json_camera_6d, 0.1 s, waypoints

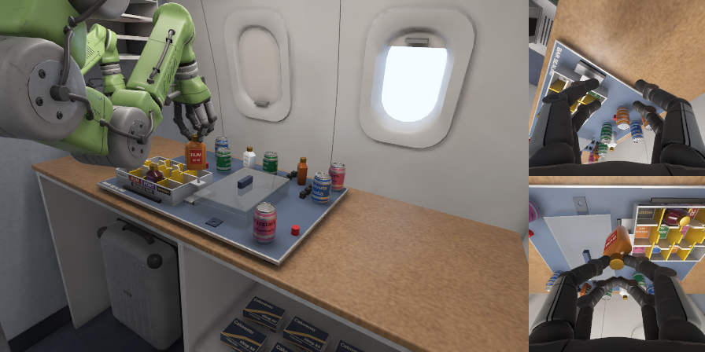R -168 -110 795, 8 81 58, -86 -23 45, 14, tips 18 -15 146, 18 16 146, -18 5 146, -18 -5 146. L -475 -192 1051, 12 91 39, -5 -38 92, 51, tips 18 33 147, 18 -33 147, -18 -32 147, -18 33 147. Base. Camera 435, 5 -92 -38
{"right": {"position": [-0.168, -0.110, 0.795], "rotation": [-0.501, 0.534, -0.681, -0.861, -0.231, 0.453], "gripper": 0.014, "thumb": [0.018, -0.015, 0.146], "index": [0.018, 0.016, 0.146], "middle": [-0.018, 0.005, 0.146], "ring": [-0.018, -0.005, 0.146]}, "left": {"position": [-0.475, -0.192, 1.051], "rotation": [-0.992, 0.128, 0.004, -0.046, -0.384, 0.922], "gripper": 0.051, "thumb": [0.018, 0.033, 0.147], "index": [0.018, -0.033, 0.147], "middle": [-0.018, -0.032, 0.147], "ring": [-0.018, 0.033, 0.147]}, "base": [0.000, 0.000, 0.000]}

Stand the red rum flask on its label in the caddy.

{"right": {"position": [-0.261, -0.129, 0.831], "rotation": [-0.788, 0.420, -0.450, -0.595, -0.331, 0.732], "gripper": 0.000, "thumb": [0.018, 0.001, 0.139], "index": [0.018, -0.006, 0.136], "middle": [-0.018, -0.018, 0.133], "ring": [-0.018, 0.018, 0.133]}, "left": {"position": [-0.475, -0.192, 1.053], "rotation": [-0.992, 0.127, 0.004, -0.046, -0.384, 0.922], "gripper": 0.051, "thumb": [0.018, 0.034, 0.147], "index": [0.018, -0.033, 0.147], "middle": [-0.018, -0.033, 0.147], "ring": [-0.018, 0.032, 0.147]}, "base": [0.000, 0.000, 0.000]}
